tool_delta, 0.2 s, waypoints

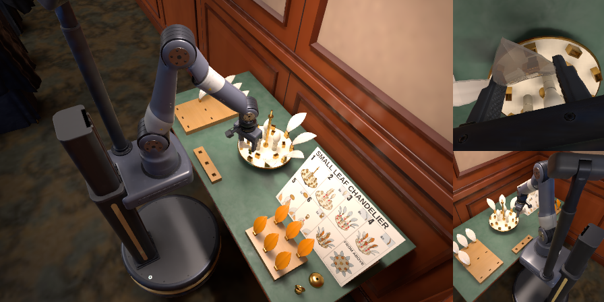R 98 930 786, 6 99 8, -74 -1 67, 55. Base. Camera 1096, 1 78 63, 100 -1 0

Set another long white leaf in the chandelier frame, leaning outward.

R503500525500500500475 B500500500
